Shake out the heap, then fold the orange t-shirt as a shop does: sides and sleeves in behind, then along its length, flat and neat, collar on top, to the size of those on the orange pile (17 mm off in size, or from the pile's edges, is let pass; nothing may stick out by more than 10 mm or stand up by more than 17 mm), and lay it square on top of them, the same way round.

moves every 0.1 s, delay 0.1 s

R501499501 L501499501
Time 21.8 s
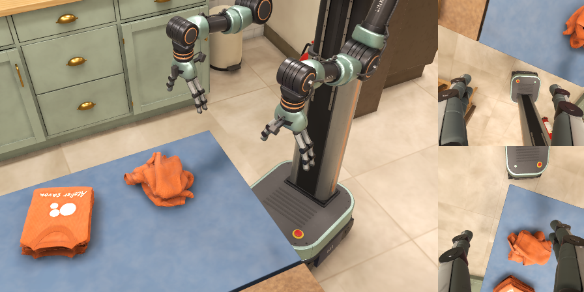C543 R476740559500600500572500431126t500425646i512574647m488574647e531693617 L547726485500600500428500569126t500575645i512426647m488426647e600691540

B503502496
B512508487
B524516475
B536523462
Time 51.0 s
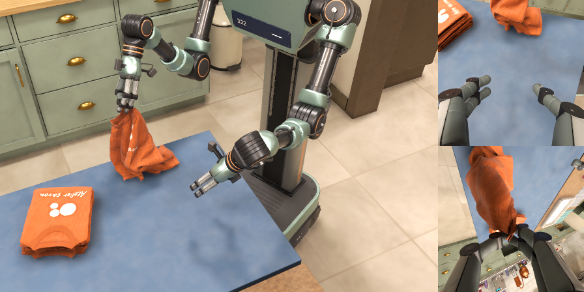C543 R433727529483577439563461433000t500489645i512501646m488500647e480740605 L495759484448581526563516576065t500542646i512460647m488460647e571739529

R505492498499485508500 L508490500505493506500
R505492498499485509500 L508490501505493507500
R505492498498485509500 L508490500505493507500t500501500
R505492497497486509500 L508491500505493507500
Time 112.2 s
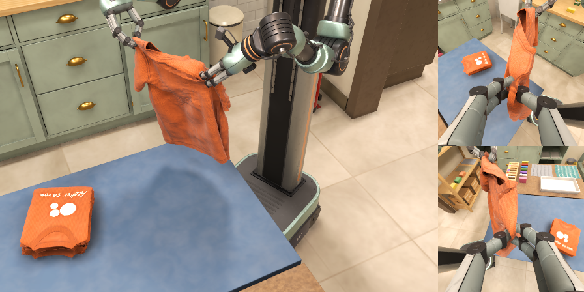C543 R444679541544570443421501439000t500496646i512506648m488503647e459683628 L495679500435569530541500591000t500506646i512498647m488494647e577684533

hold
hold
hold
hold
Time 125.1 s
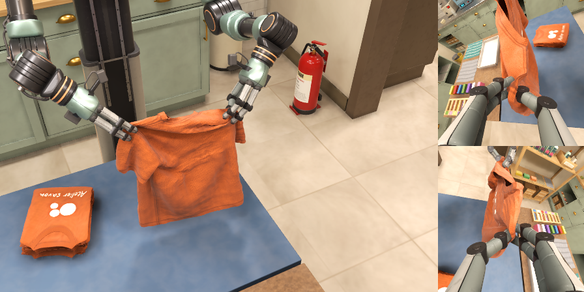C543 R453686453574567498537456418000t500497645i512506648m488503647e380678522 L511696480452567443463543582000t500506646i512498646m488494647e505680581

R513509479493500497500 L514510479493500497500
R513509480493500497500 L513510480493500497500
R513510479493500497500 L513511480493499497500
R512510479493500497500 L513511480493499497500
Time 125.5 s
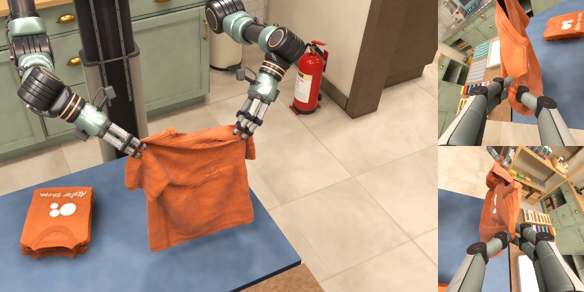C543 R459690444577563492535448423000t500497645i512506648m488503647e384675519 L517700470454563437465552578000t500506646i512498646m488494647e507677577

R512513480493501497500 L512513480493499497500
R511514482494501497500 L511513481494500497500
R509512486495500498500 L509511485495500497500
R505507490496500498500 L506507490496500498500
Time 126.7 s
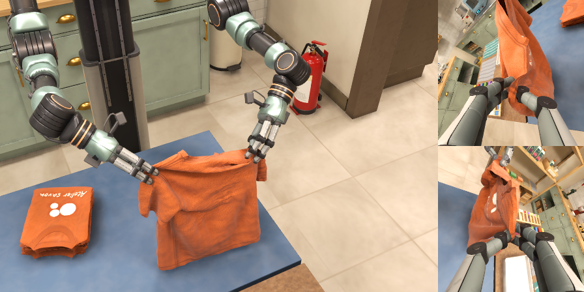C543 R464697434580559486532439428000t500497645i512506648m488503647e387671516 L523707460458559431467561572000t500506646i512498646m488494647e508671571

hold
hold
L499498502
hold
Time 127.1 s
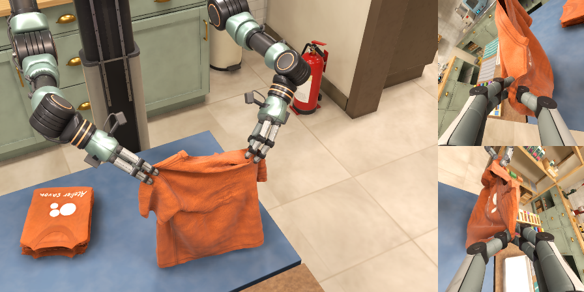C543 R464697434580559486532439428000t500497645i512506648m488503647e387671516 L523707460458559431467561572000t500506646i512498646m488494647e508671571

hold
hold
hold
hold
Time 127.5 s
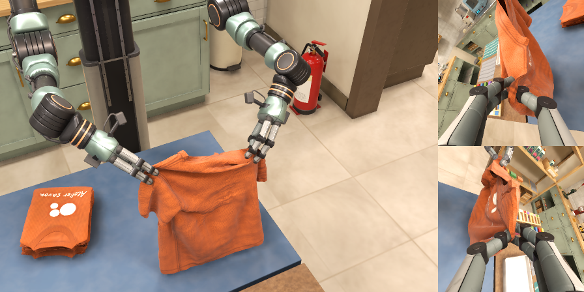C543 R464697434580559486532439428000t500497645i512506648m488503647e387671516 L523707460458559431467561572000t500506646i512498646m488494647e508671571

hold
hold
R498501506 L497501506
R495504511 L495504511501501501500
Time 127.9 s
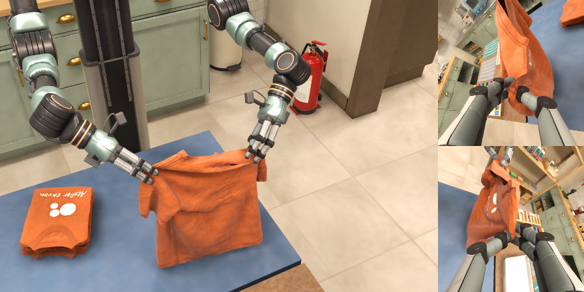C543 R464697434580559486532439428000t500497645i512506648m488503647e387671517 L523707461458559431467561572000t500506646i512498646m488494647e508671572

R492509517501500501500 L492509518
R490512521502500501500 L490511522502500501500
R490514523503500501500 L489514524502500501500
R490514523503500501500 L490514523502500501500
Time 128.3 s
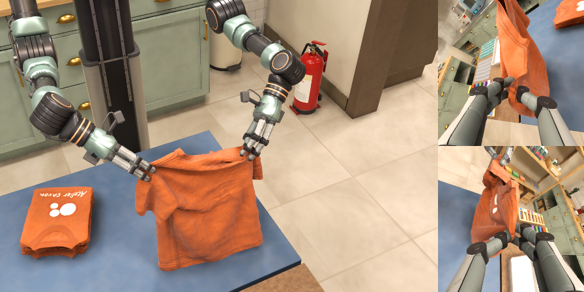C543 R461702442579560487533441426000t500497645i512506648m488503647e384678523 L519712468457560432467559574000t500506646i512498646m488494647e506678579

R490515521 L490516522
R491516521i500474485 L491516521
R491518521 L491518521
R491517521 L491517521
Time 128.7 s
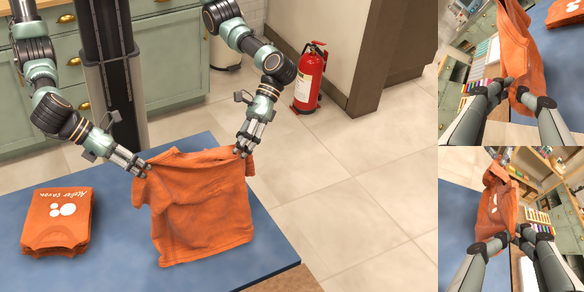C543 R457710450578561488533442425000t500497645i512506648m488503647e380684531 L515720477456560433466558574000t500506646i512498646m488494647e503684587

R490517520 L491517520
R490518520500499500500 L491518520
R491517519 L491518519
R491519520 L491519520
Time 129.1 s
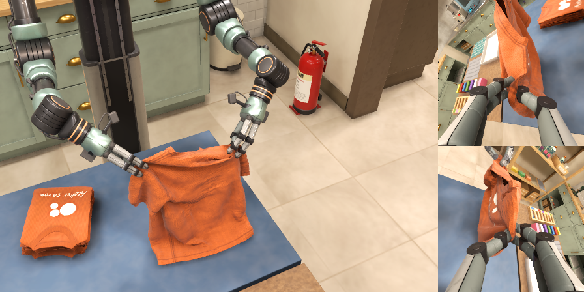C543 R453717458579561489534442426000t500497645i512506648m488503647e376689538 L512727485456560433466558574000t500506646i512498646m488494647e500689595

R491519519 L491518519
R491518519 L491518519
R491519519 L491519519
R491519520 L491519519
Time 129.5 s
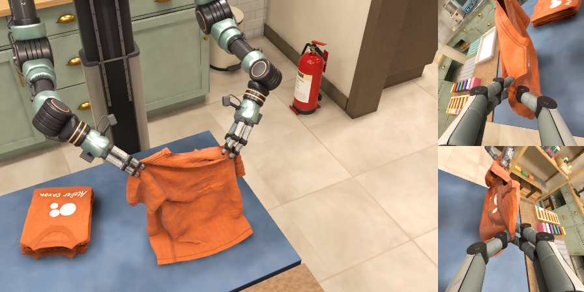C543 R450725466579561489534442426000t500497645i512506648m488503647e372693546 L508736493457560433466558574000t500506646i512498646m488494647e497692602

R491519519 L491518519
R491518519 L491518519
R491518519 L492518519
R491519519499500500500 L491518520
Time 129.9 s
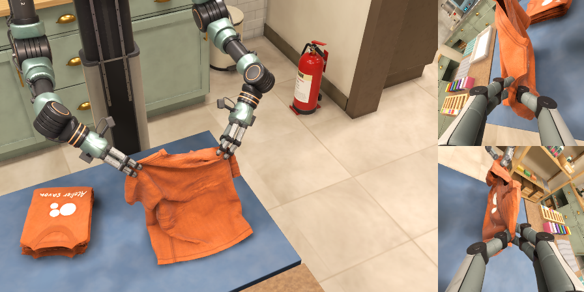C543 R446734474579561489534442426000t500497645i512506648m488503647e369695554 L505744500456560433466558574000t500506646i512498646m488494647e494694609

R491518519 L491518520499500499500
R491518519498501499500 L491518520
R491518519 L491518519499499499500
R492518519498500500500 L491518519499499499500
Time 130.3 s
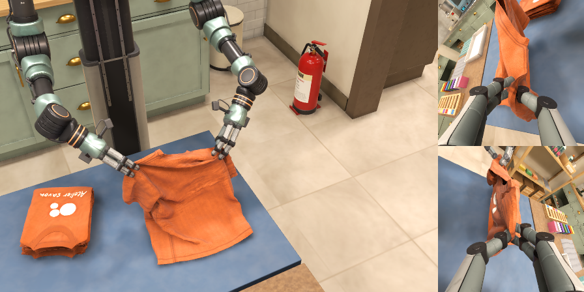C543 R443742481579560487533441426000t500497645i512506648m488503647e365697562 L501752508457560432467559574000t500506646i512498646m488494647e491696616

R492518518498500500500 L491518520499500499500
R492518518 L491518520499500499500
R491519519499500500500 L491519520499500499500
R491518519498500500500 L491518519498499499500
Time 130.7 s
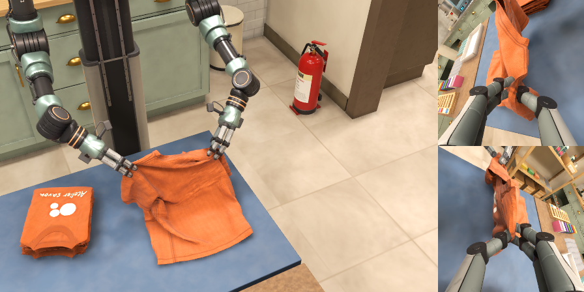C543 R440750488579560485533439428000t500497645i512506648m488503647e363698568 L498759516458560431467561573000t500506646i512498646m488494647e488697623

R491519520498501500500 L491518519498499499500
R491519519498501499500 L491518519499500498500
R491519519 L492517518499500498500
R491519520498500500500 L492516518
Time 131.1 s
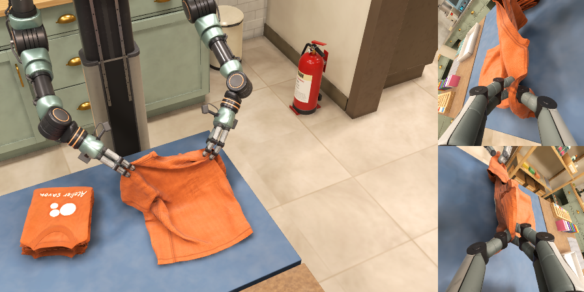C543 R436758496579559483532437429000t500497645i512506648m488503647e360697575 L494767523460559430468563571000t500506646i512499646m488494647e485697628

R491518519 L493515517499499499500
R491519519498500500500 L493514516
R490519520 L493513515499500499500
R491518521498501500500 L493512514499500499500
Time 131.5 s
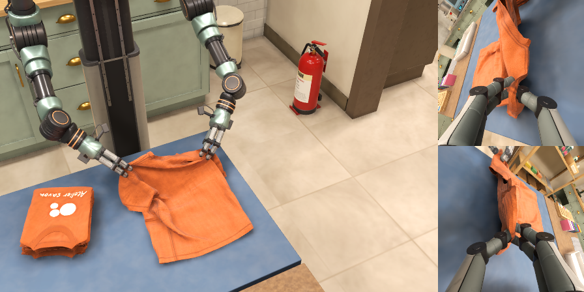C543 R433766504579559482532436430000t500497645i512506648m488503647e358697580 L491773530461559429468564570000t500506646i512499646m488494647e483697631

R491518520 L494511513498499498500
R491518520498501500500 L495510512
R491517520 L495510512
R490518521499501501500 L495509511500499499500
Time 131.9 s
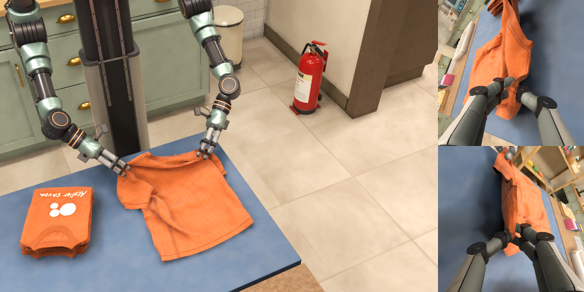C543 R429774512579558479531434431000t500496645i512506648m488503647e357696585 L489778535463558428469566569000t500506646i512499646m488494647e481697633

R491518520499501501500 L495508510499499498500
R491517519498501500500 L495507509
R492514517 L496506508
R494509512499500500500 L498503505500499499500
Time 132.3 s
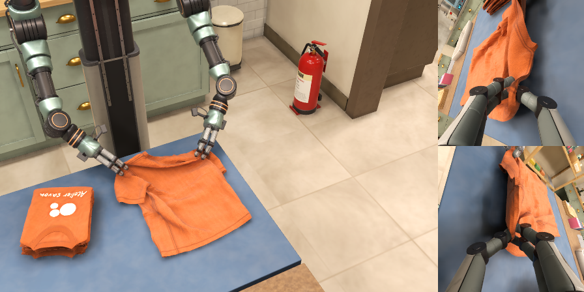C543 R426781520578558477530433432000t500496645i512506648m488503647e356695589 L488781538464558427469567568000t500506646i512499646m488494647e480696635

R497505506 L499502503
L499500501
hold
hold
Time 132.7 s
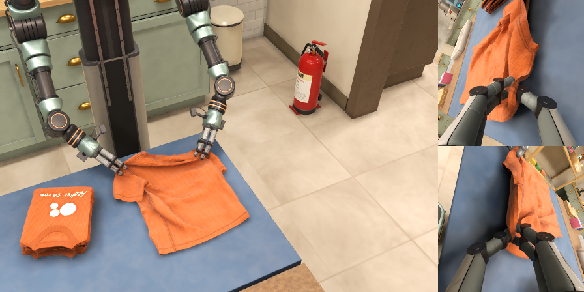C543 R425782521578558477530433432000t500496645i512506648m488503647e356695589 L487782539466559427469567568000t500506646i512499646m488494647e479696635

hold
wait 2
L501500500
hold
hold
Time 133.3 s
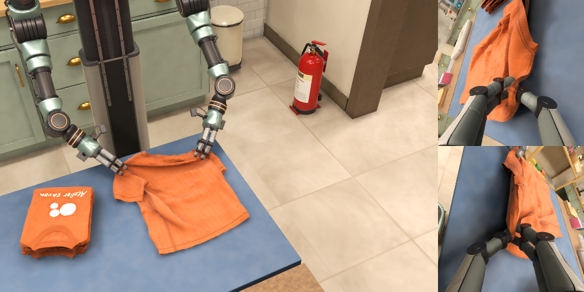C543 R425782521578558477530433432000t500496645i512506648m488503647e356695589 L488782539465559427469567568000t500506646i512499646m488494647e479696635

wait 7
Ri500474485 Li500521488m500523487
Rt500519488i500483490m500485491 Lt500481487i500512492m500514491
Rt500496497i500503496m500506497 Lt500503497i500492499m500495498
Rt500477500i500519498m500519499 Lt500520500i500476501m500480500
Rt500473501i500522499m500523500 Lt500524501i500473502m500478501
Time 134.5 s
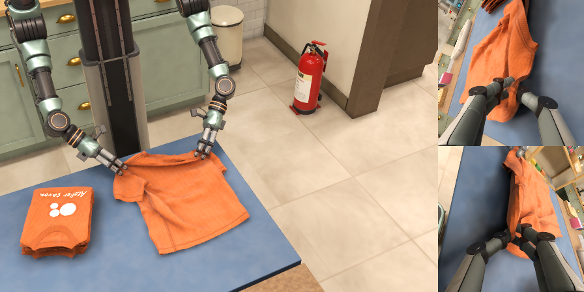C543 R425782521578558477530433432000t500495644i512509646m488506646e356695589 L488782539465559427469567568000t500508644i512495645m488492645e479696635

Rt500477502i500519501m500522501 Lt500520501i500478501m500481501
Rt500491500i500509500m500511500 Lt500509500i500491500m500492500
Ri500502500m500504500 Lt500502500
hold
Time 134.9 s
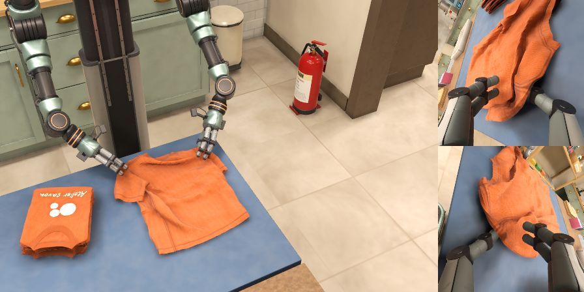C543 R425782521578558477530433432039t500472645i512528646m488528646e356695589 L488782539466559427469567568039t500528645i512471647m488472646e479696635

hold
Rt500498501 Lt500502501
Rt500497501
R496497502 L501497504
R491493504 L503493508
R486488505 L506488513
R482484505t500501500 L508484517
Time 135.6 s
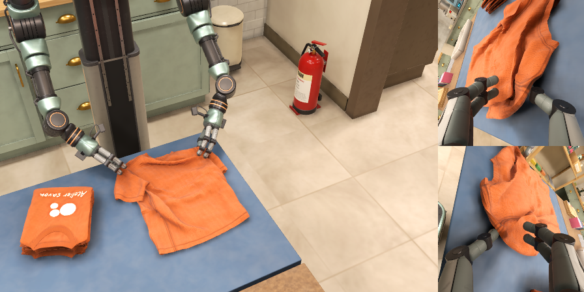C543 R423781522578559477531433432041t500470646i512528646m488528646e353694591 L489781540466559427469567568041t500530646i512471647m488472646e480696639

R482481502500501501500 L510480516501500499500t500499499
R484478497501502503500 L510478513502499499500
R488477491502503505500 L510477508505497499500
R490476488503503507500 L510476506507496498500
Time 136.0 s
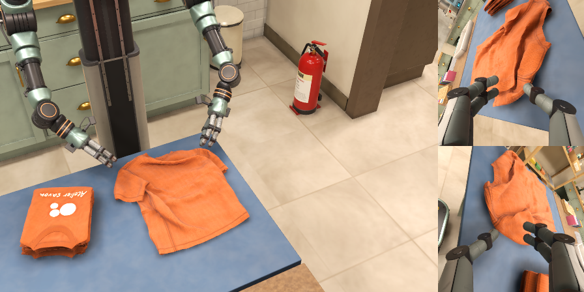C543 R416773522576561476531435431041t500471646i512528646m488528646e345691596 L493773547467561428469565569040t500529645i512471647m488472646e482693648

R491476487504504507500 L511476502508496497500
R492476486503504507500 L512477501508496497500
R492477486503504507500 L512478498507496498500
R494477484503504507500 L512478497507496498500
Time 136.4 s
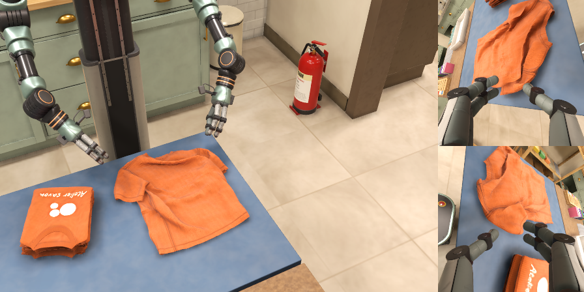C543 R412763516568570476534441427041t500471646i512528646m488528646e341690596 L498763548473570434468558574040t500529645i512471647m488472646e484690653

R495479483503504507500 L512479494507496498500
R496480482503504506500 L511479492506497498500
R497483485503503505500 L509482493505498499500
R498487489502502504500 L507487494504498499500
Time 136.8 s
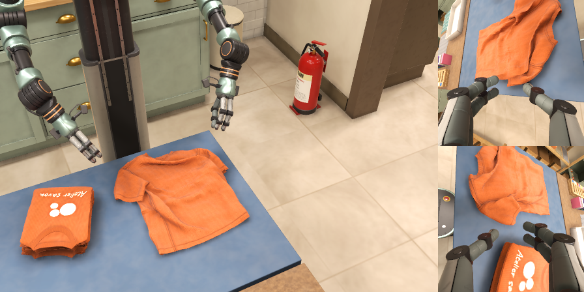C543 R410755509559577476535448422040t500471646i512528646m488528646e340691592 L503755545478576439465552578040t500529645i512471647m488472646e488690652

R499493494 L504493497
R500497498 L501497499
hold
hold
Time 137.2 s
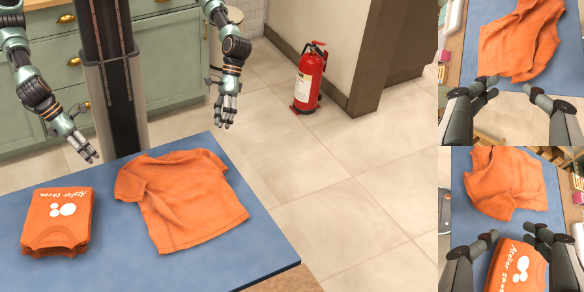C543 R409752507557579476536450421040t500471646i512528646m488528646e340691590 L504753544480578441465550579040t500529645i512471647m488472646e489691651

hold
hold
hold
R500500501 L499500500
hold
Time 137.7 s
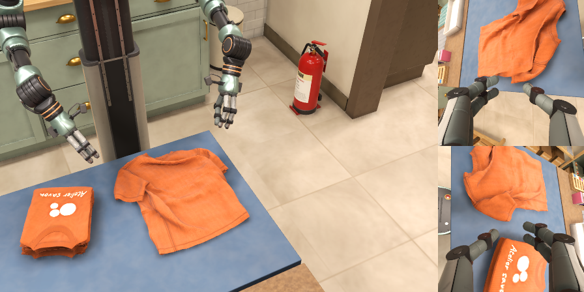C543 R409753507557579476536450421040t500471646i512528646m488528646e341691590 L504753544480578441465550579040t500529645i512471647m488472646e489691651

hold
L499499501
hold
B501503502
B504511508
B507520513
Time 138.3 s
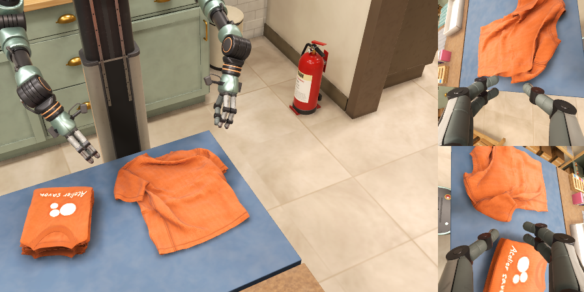C543 R413753507558578477536450422040t500471646i512528646m488528646e342691590 L506752545481578441464550578040t500529645i512471647m488472646e490691652

B508521514
B505513508
hold
hold
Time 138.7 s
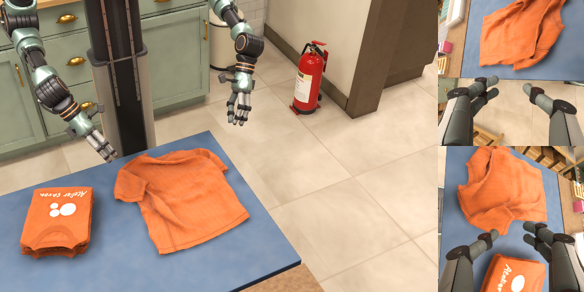C543 R423752507557579478539450422040t500471646i512528646m488528646e350691588 L516753548481578440462550578040t500529645i512471647m488472646e495691654

hold
hold
hold
hold
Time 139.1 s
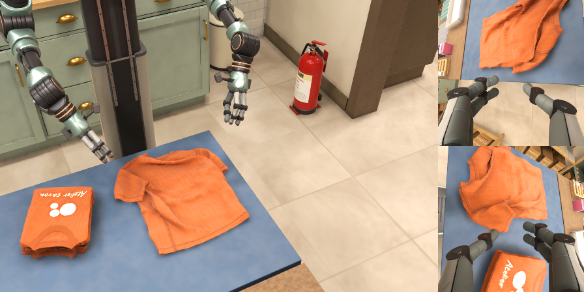C543 R419753507558578478538450422040t500471646i512528646m488528646e349691588 L512752547482578440462550578040t500529645i512471647m488472646e494691654

hold
hold
hold
hold
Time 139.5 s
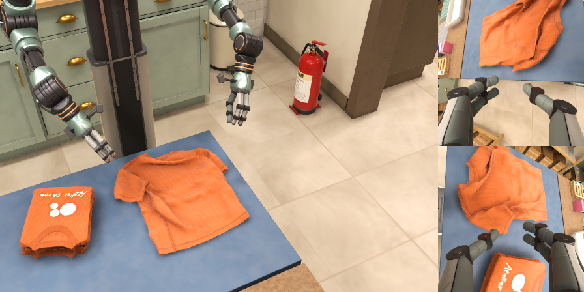C543 R421753507558579478538450422040t500471646i512528646m488528646e349691588 L514753548482578440462550578040t500529645i512471647m488472646e495691654

R499501500499497501500 L497500500501502499500
R501503501499494503500 L497502499501505497500
R502506501499490506500 L496505498502509496500
R502509500498488508500 L493506497503511495500
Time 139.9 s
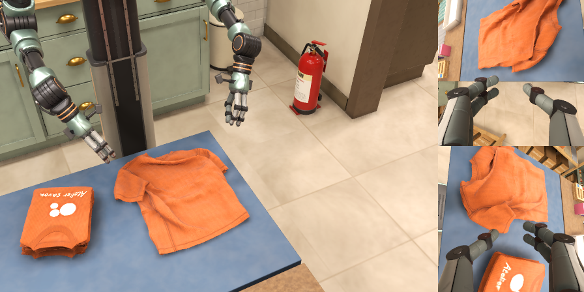C543 R421754508556581481546451426040t500471646i512528646m488528646e351692587 L513754547481580443469550581040t500529645i512471647m488472646e494692652

R503509499498487508500 L492506497504512494500
R502509500498486508500 L492505497504512493500
R501509501498486508500 L491506498504513493500
R502509501497486508500 L492506497503513494500
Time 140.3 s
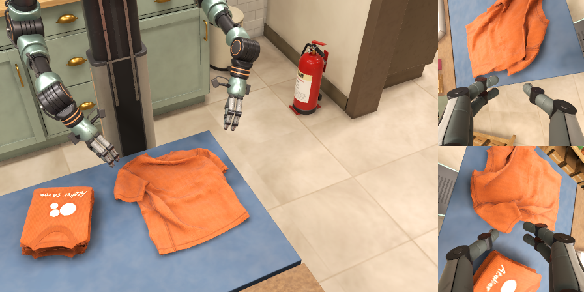C543 R422759507548587490567456440040t500471646i512528646m488528646e357695583 L509757546478585452491547588040t500529645i512471647m488472646e490694646

R502509501497486508500 L492506497503513494500
R503509500498486508500 L492506498504512494500
R502509501498486508500 L492506498504512494500
R502509501498486508500 L491506497504512494500
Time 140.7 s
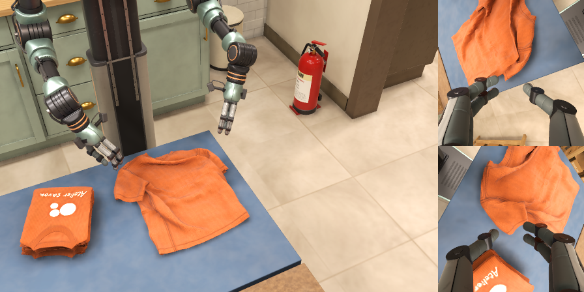C543 R423763507541591495581461455040t500471646i512528646m488528646e364696581 L506760545478589459508543590040t500529645i512471647m488472646e486696640

R502509501498486508500 L491506497503512493500
R502509500498486508500 L492506498503512493500
R502508500497486508500 L492506498504513494500
R502509501497486508500 L492506497504513494500
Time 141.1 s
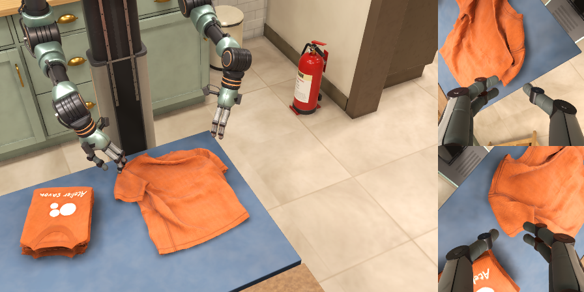C543 R423767507531595499592470474040t500471646i512528646m488528646e371697578 L503763543480592468528537589040t500529645i512471647m488472646e480697633

R503509501497487508500 L492506497503512494500
R503509502498486508500 L491506498503512494500
R502509502498486508500 L491505498504512493500
R502509501498487508500 L492505498504512494500
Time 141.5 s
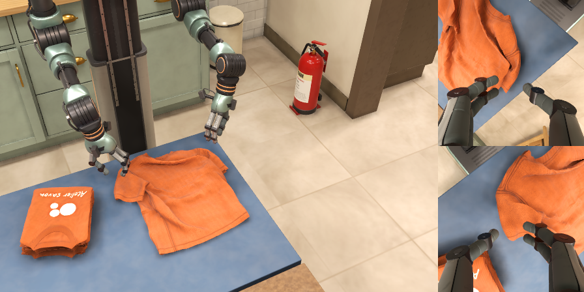C543 R424771508520598501598480494040t500471646i512528646m488528646e378697577 L500765542483596476546529584040t500529645i512471647m488472646e475697627

R502507500498489506500 L493504498503510495500
R501505501498492505500 L495503498502507496500
L497502500
hold
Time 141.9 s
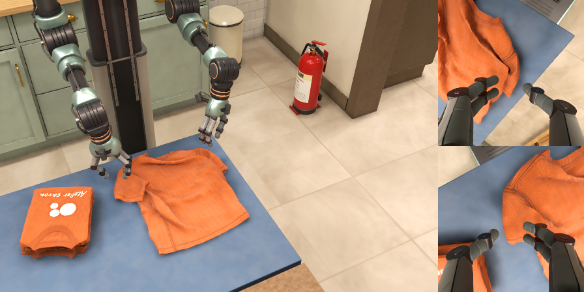C543 R425774508512599501599488506040t500471646i512528646m488528646e383697576 L498767541486597481557524579040t500529645i512471647m488472646e472697623

hold
hold
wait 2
L500499501
hold
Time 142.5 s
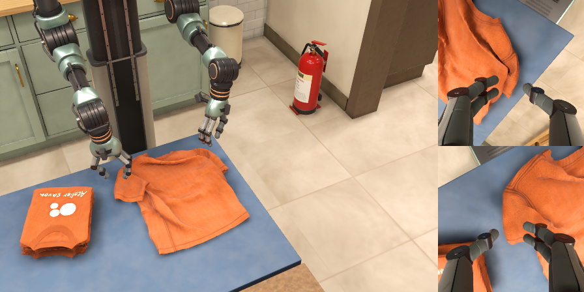C543 R425774508512599501599488505040t500471646i512528646m488528646e382697577 L498767542486597481556524579040t500529645i512471647m488472646e472697624

hold
R500499501 L500499501
R500499501500499500500
hold
R500502501
R500506501500500501500
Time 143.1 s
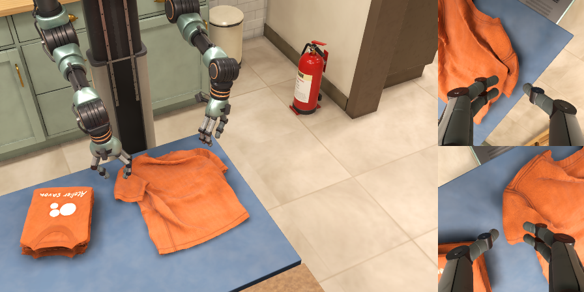C543 R425774508512599501599488506040t500471646i512528646m488528646e383697576 L498767542486597481556524579040t500529645i512471647m488472646e472697624

R501511501500500502500
R501516501500500503500
R501520502499500503500
R501520502499500503500
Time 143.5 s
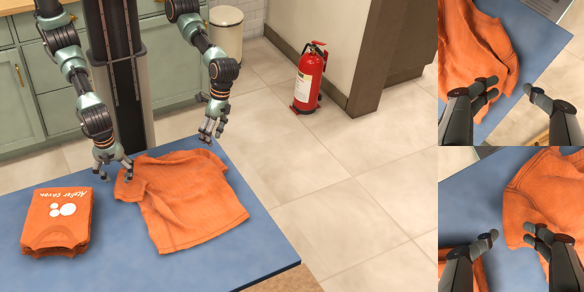C543 R425780508509600501599491506040t500471646i512528646m488528646e385697574 L498767542486597481556524579040t500529645i512471647m488472646e472697624

R502517502499500503500
R501513501
R500509501500500501500
hold
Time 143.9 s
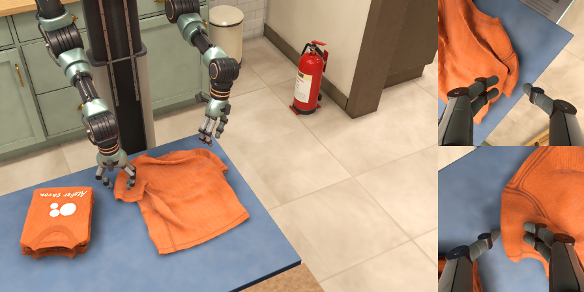C543 R426786508505600500600495506040t500472645i512528646m488528646e387697572 L498767542486597480556524579040t500529645i512471647m488472646e472697624

R500503501
hold
hold
hold
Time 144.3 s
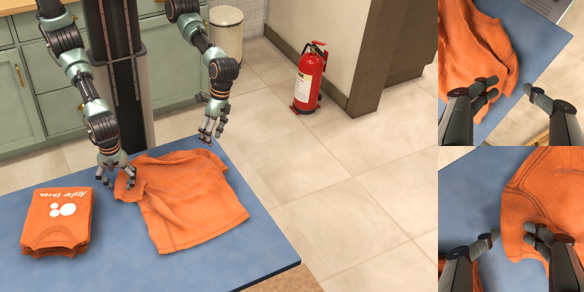C543 R426786508505600500600495506040t500471645i512528646m488528646e387697572 L498767542486597480556524579040t500529645i512471647m488472646e472697624

Rt500503500i500496500m500496500
Rt500504500m500495500
Ri500496500
Rt500504500i500496500m500495500
Rt500504500i500496500m500495500
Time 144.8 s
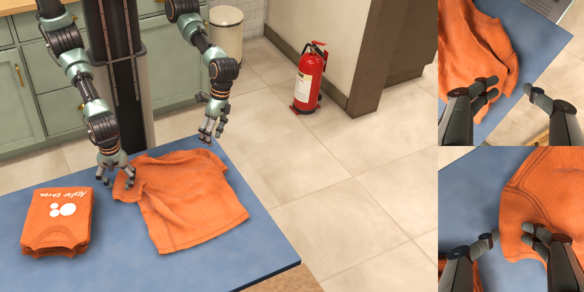C543 R426786508505600500600495506034t500473645i512524646m488524646e387697572 L498767542486597480556524579040t500529645i512471647m488472646e472697624

Rt500504500i500496500
Rt500499500i500496500m500495500
Ri500496500m500495500
Ri500496500
